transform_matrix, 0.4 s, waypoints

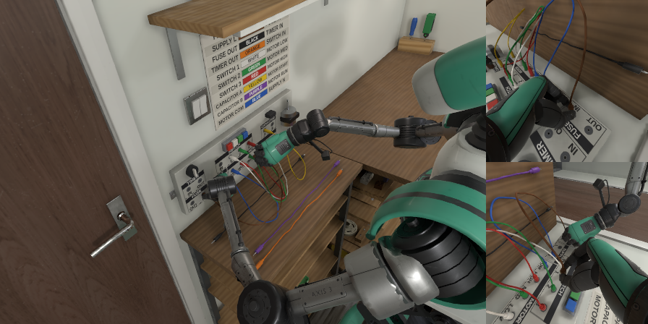R 566 -3 194, 83 -7 -55, -2 99 -16, 1, tips 13 35 124, 16 58 125, 7 44 66, -10 42 58, -21 41 53. L 647 167 114, 83 18 -53, 8 90 42, 0, tips 17 -36 125, 16 -56 127, 7 -45 63, -10 -43 56, -22 -42 51. Base. Camera 26 596 831, 56 -54 -63, -74 -66 -9
right matrix: -0.554 -0.024 0.832 0.566 -0.142 0.988 -0.066 -0.003 -0.820 -0.155 -0.550 0.194; gripper: 0.001; thumb: 0.013 0.035 0.124; index: 0.016 0.058 0.125; middle: 0.007 0.044 0.066; ring: -0.010 0.042 0.058; little: -0.021 0.041 0.053
left matrix: -0.559 0.075 0.826 0.647 0.390 0.903 0.182 0.167 -0.732 0.423 -0.534 0.114; gripper: 0.000; thumb: 0.017 -0.036 0.125; index: 0.016 -0.056 0.127; middle: 0.007 -0.045 0.063; ring: -0.010 -0.043 0.056; little: -0.022 -0.042 0.051
base: 0.000 0.000 0.000

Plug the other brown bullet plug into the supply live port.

right matrix: -0.556 -0.024 0.831 0.568 -0.142 0.988 -0.066 -0.003 -0.819 -0.155 -0.553 0.193; gripper: 0.000; thumb: 0.015 0.042 0.122; index: 0.017 0.052 0.124; middle: 0.006 0.044 0.066; ring: -0.010 0.042 0.059
left matrix: -0.555 0.070 0.829 0.644 0.388 0.903 0.183 0.169 -0.736 0.423 -0.529 0.114; gripper: 0.001; thumb: 0.017 -0.034 0.125; index: 0.016 -0.059 0.127; little: -0.022 -0.042 0.052
base: 0.000 0.000 -0.001
